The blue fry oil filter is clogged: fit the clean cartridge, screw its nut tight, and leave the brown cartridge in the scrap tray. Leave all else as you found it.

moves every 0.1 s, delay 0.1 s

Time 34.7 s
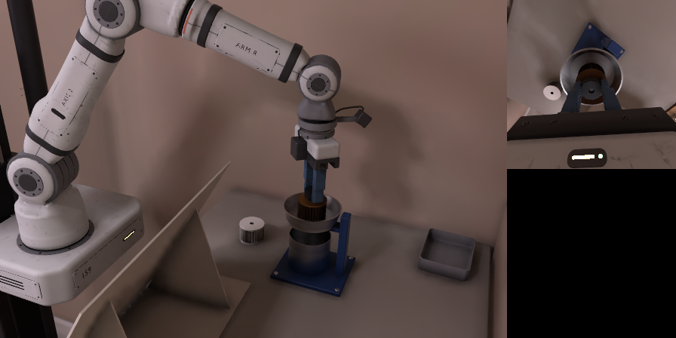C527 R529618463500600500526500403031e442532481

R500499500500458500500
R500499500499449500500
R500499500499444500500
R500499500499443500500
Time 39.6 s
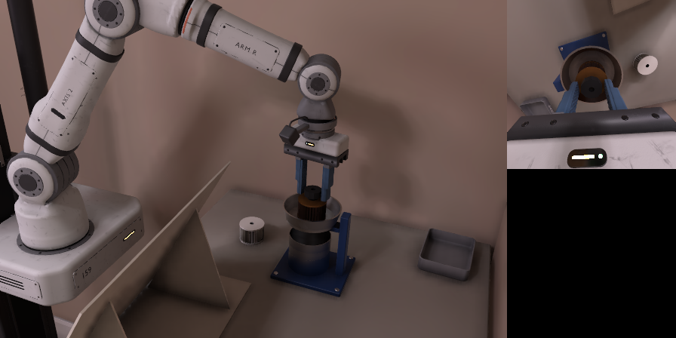C527 R529618463500600500425500566041e441532481

R499499500500558500500
R500500500501557500500
R500500500501557500500
R500500500501558500500
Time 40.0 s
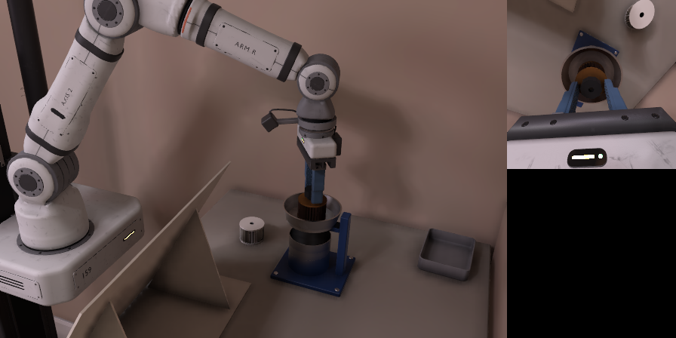C527 R529618463501600500497500600041e441532481

R500500500501558500500
R499499500501558500500
R499500500501558501500
R500500500501558501500
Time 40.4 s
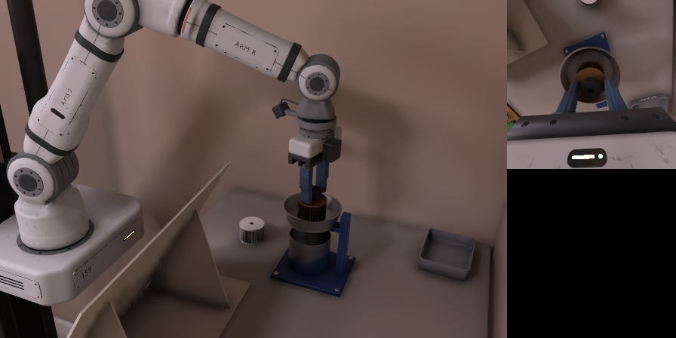C527 R529618463501600500572500570041e441532481

R500500500500558500500
R500499500500558500500
R500499500501558500500
R500500500501558500500
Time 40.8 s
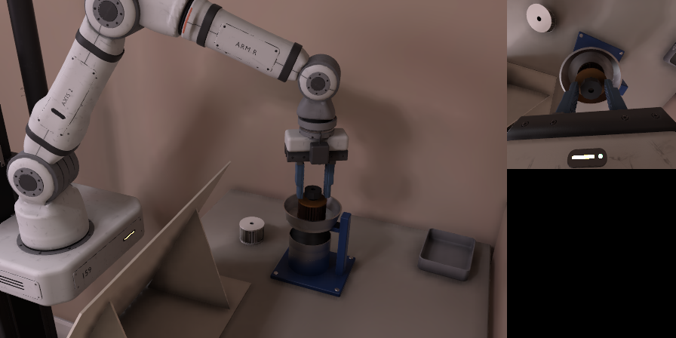C527 R529618463500600499600500494041e441532481

R500500500500557500500
R499499501500555500500
R500500500500551500500
R500500500501541500500
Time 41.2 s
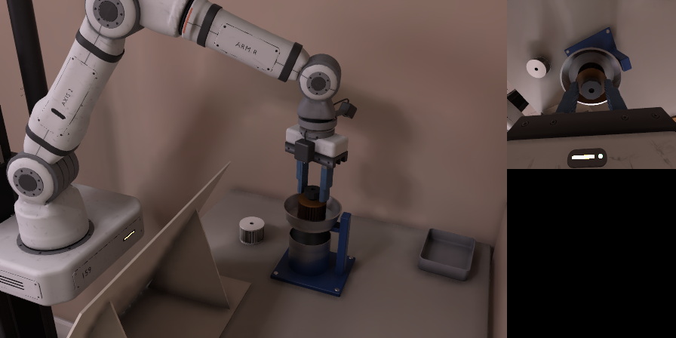C527 R529618463500600500572500430041e441532481

R500500500500528500460
R500499500500515500460
R500499500500505500460
R500500500500501500465
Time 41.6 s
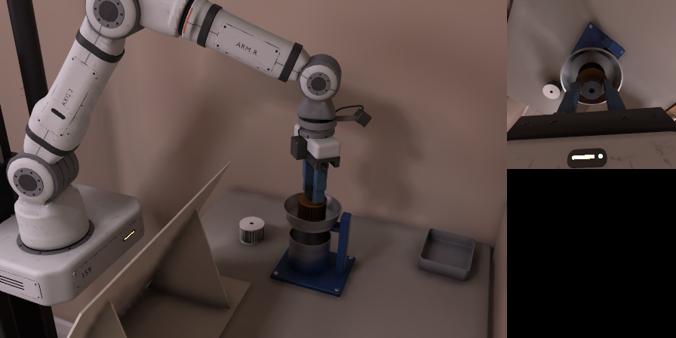C527 R529618463499600500526500404034e441532481

hold
hold
R500500500500498500500
R500500500500490500500
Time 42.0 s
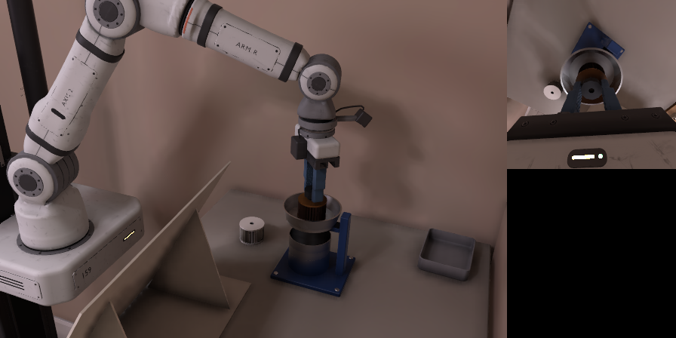C527 R529618463499600500526500403031e442532481

R500500500500479500500
R500500500500465500500
R500500500500453500500
R500499500499446499500
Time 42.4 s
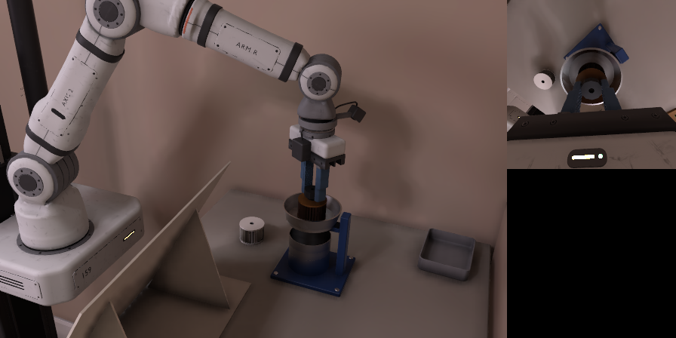C527 R529618463499600500552500414030e442532481

R500499500499444499500
R500499500499443499500
R500499500499442499500
R500499500499442499500
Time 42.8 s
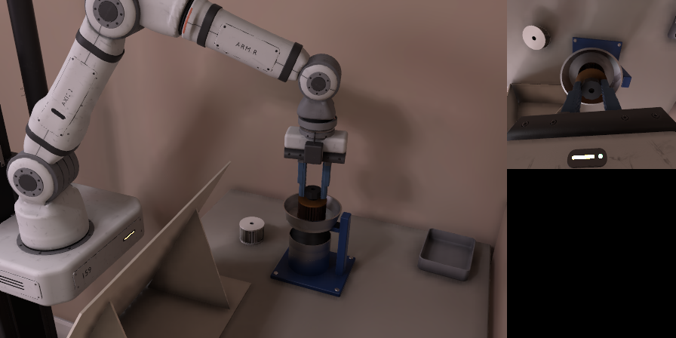C527 R528618463499600500597501476030e441532481

R501499500499442499500
R501499500499442499500
R501499500499442498500
R501499500499442498500
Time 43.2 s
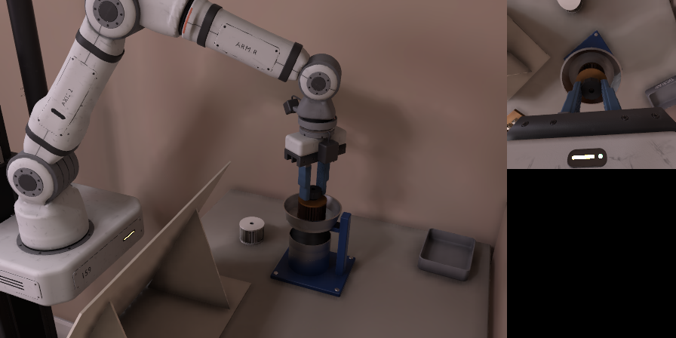C527 R528618463499600500578501563030e442532481

R501499500500442498500
R501499500500442499500
R502499500500442499500
R502499501500442499500
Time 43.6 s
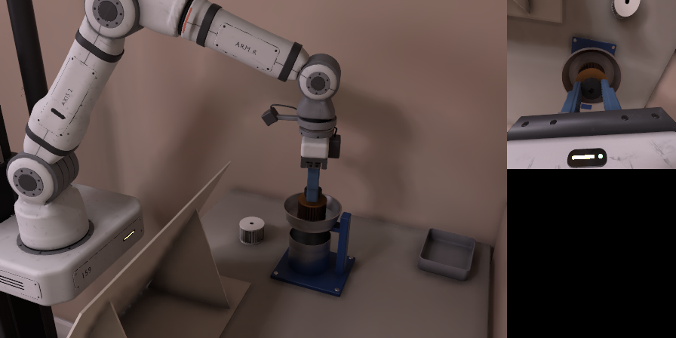C527 R528618463499600500506500600030e441532481

R502498501500442499500
R502498501500442499500
R501498501500442499500
R501498501500442499500
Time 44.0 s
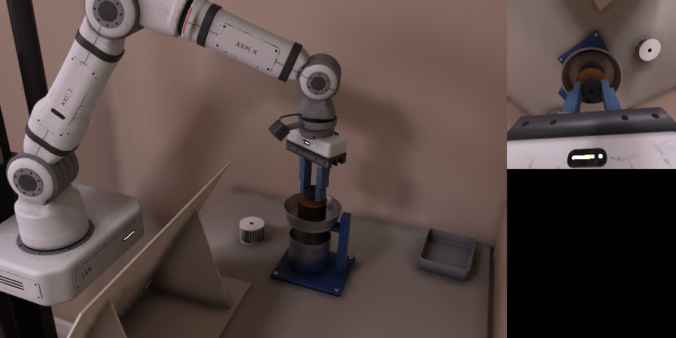C527 R528618463499600500431500572030e441532481

R501498501500442499500
R501498502500442499500
R501498502500442499500
R501498502500442499500
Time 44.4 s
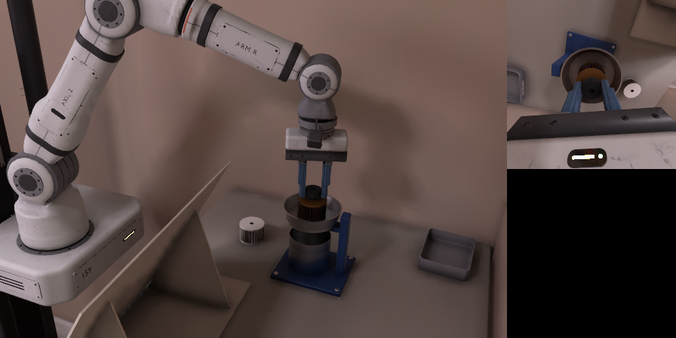C527 R528618462499600500400499498030e441532481

R500498502500442499500
R500498502500444499500
R500498501500448499500
R500498501500459499500
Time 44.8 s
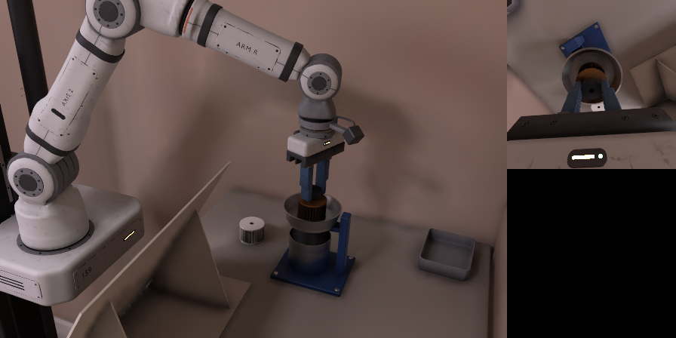C527 R529618463499600500426499433030e441532481

R500498501500472499500
R500498501500486499500
R500498501500495499500
hold
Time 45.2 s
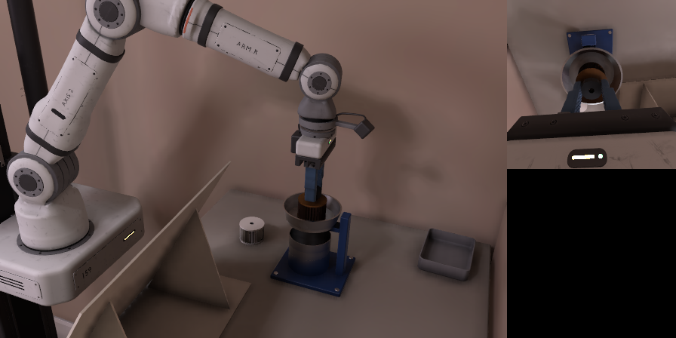C527 R529618463499600500461499408030e442532481

hold
R500498501501500499511
hold
hold
hold
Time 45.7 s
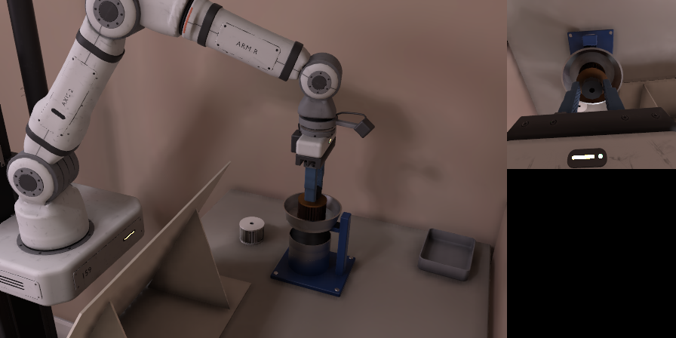C527 R529617463500600500462500408041e441532481

hold
hold
R499500500500506500500
R500501500500515500500
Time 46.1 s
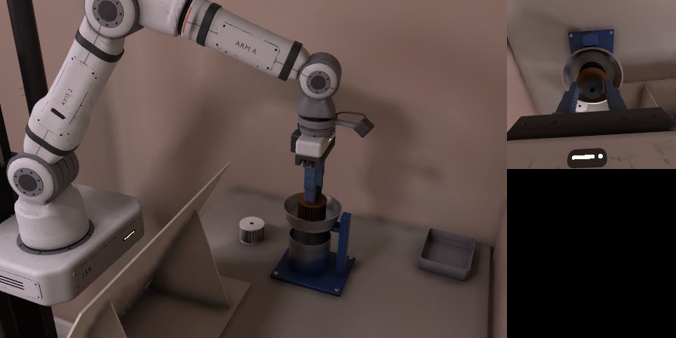C527 R529617463500600501461500408041e441532481

R500502500500528500500
R500501500500542501500
R500500500500552501500
R500500500500556500500
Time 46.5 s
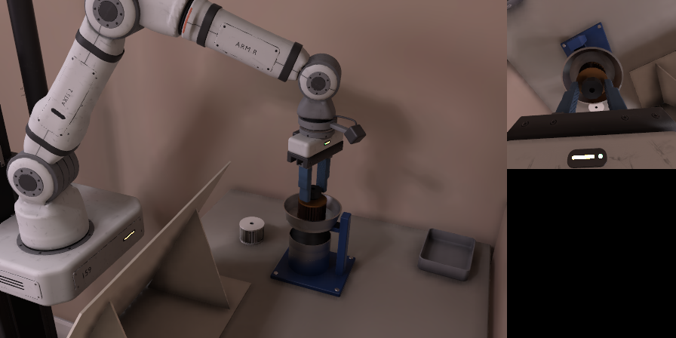C527 R529618463499600500424500435041e441532481

R500500500501558500500
R499499500501559500500
R500499500501559500500
R500500500500558500500
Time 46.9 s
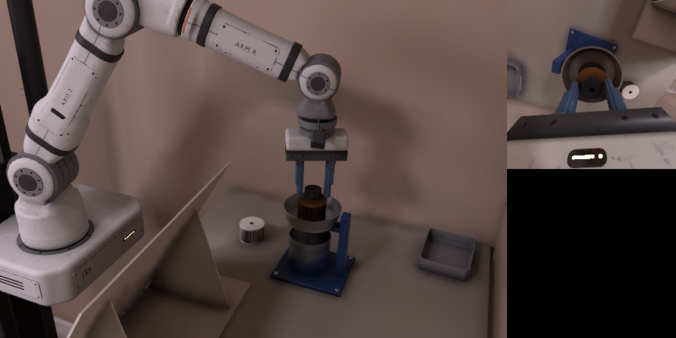C527 R529618463500600501401500512041e441532481

R500500500500558500500
R500500500501559501500
R500500500501559500500
R500500500501559500500
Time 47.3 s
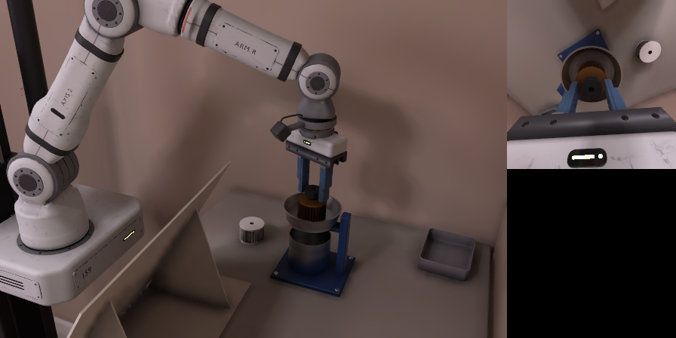C527 R529618463500600501443500582041e441532481

R499499500500558500500
R499499500501558501500
R500500500501559500500
R500500500501559500500
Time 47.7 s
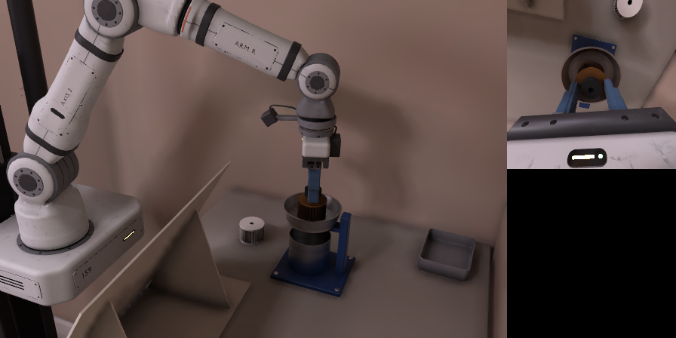C527 R529618463500600500522500598041e441532481

R500500500501558500500
R500500500501558500500
R500500500500559500500
R500500500500559501500
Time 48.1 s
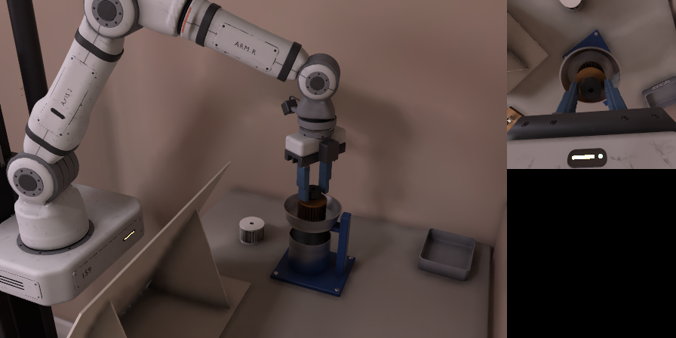C527 R529618463501600500587500549041e441532481

R500500501501559500500
R500500500501559500500
R499499500501558500500
R500499500501558500500
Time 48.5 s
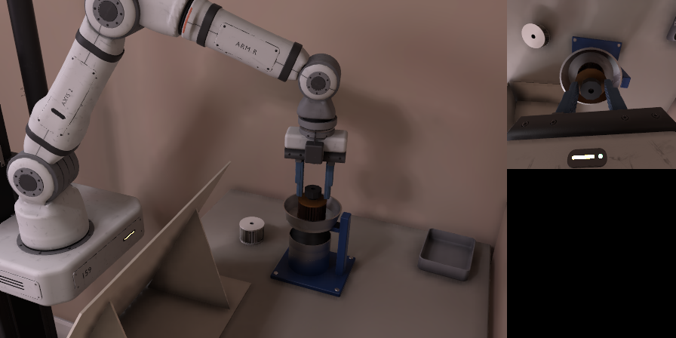C527 R529618463500600500595500468041e441532481

R500500500500557500500
R500500500500556500500
R500500500500548500500
R500500500501535500500
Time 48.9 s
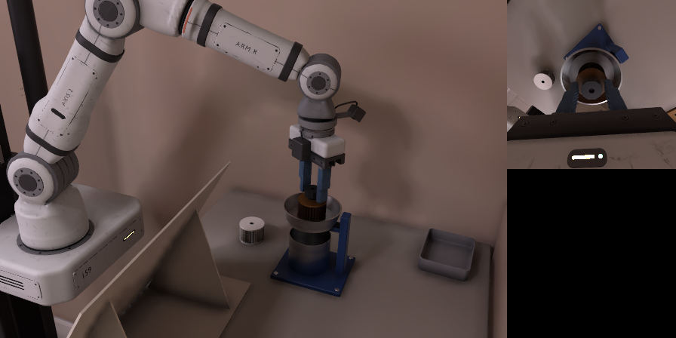C527 R529618463500600500551500414041e441532481

R500499500500521500460
R500499500500509500460
R500499500500502500460
hold
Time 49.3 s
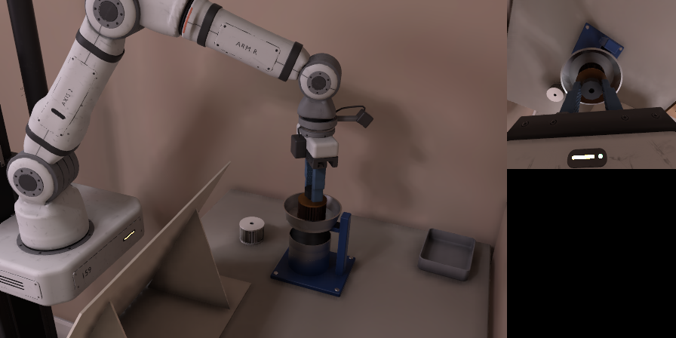C527 R529618463500600500518500402033e441532481

R499500500500500500500
hold
R499500500500495500500
R499500500500485500500
R499500500500471500500
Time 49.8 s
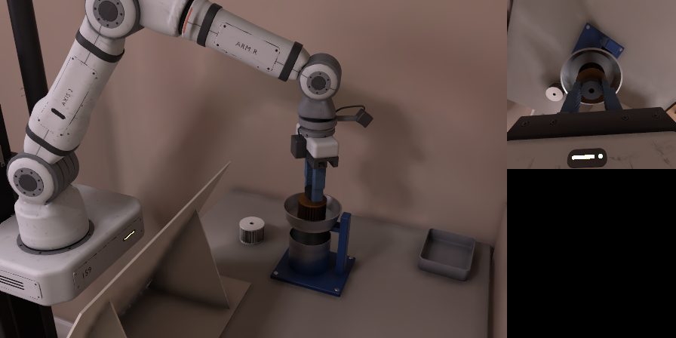C527 R529618463500600500523500403032e441532481

R499500500500458500500
R500500500499448500500
R500500500499443500500
R500499500499442500500
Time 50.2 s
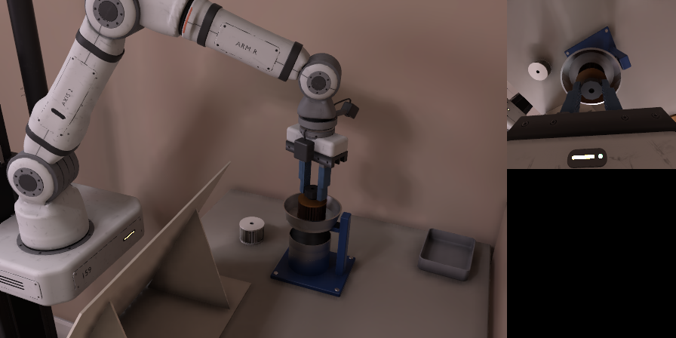C527 R529618463499600500575500434032e441532481

R500499500499442499500
R500499500499441499500
R500499500499441499500
R501499500499441499500
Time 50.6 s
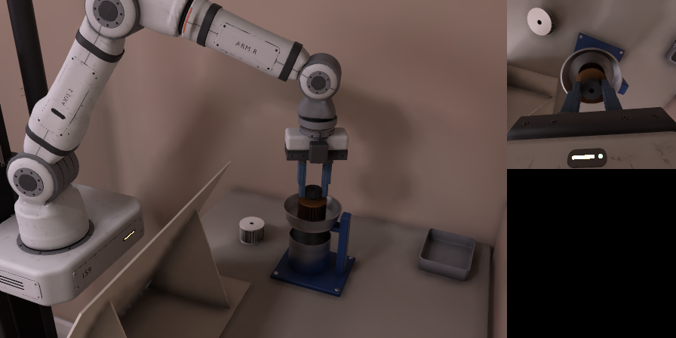C527 R528618463499600500599501512032e441532481

R501499500499441499500
R501499500499441498500
R501499500500442498500
R502499500500442499500
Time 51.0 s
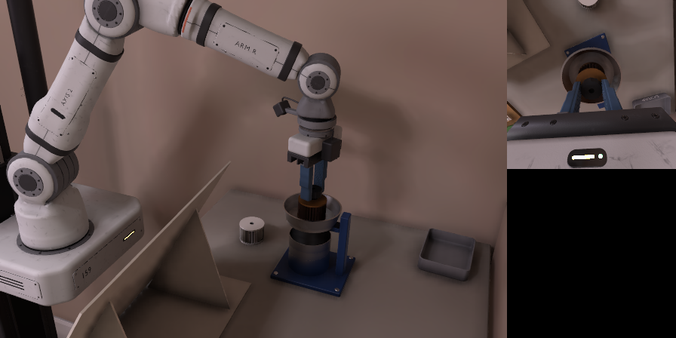C527 R528618463500600500558501581032e441532481

R502499500500441499500
R502499500500441499500
R502499501500441499500
R502499501500441499500
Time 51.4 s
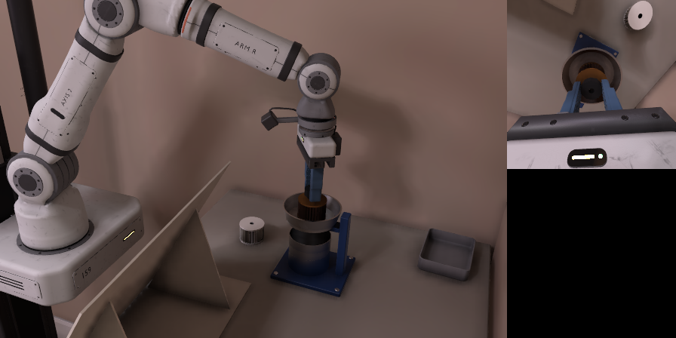C527 R528618463499600500479500598032e441532481

R502498501500441499500
R502498501500442499500
R501498502500442499500
R501498502500441499500
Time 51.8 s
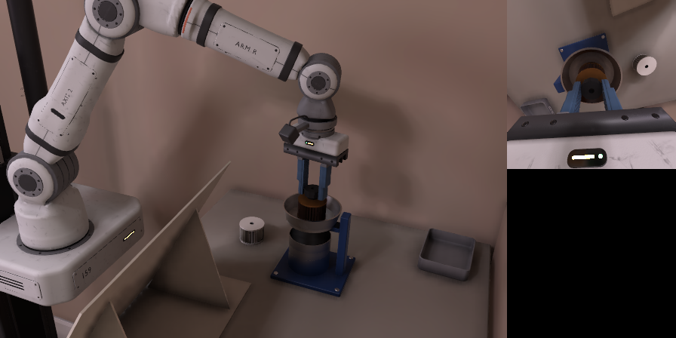C527 R528617462499600500413499550032e441532481

R501498502500441499500
R501498502500441499500
R501498502500441499500
R500498502500442499500
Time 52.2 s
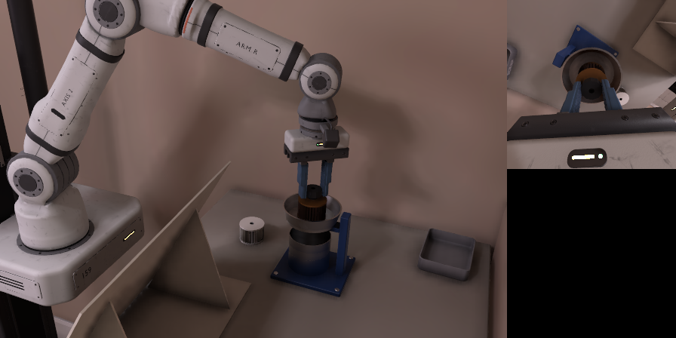C527 R528617462499600500402499479032e442532481

R500498502500445499500
R500498502500453499500
R500498501500465499500
R500498501500478499500
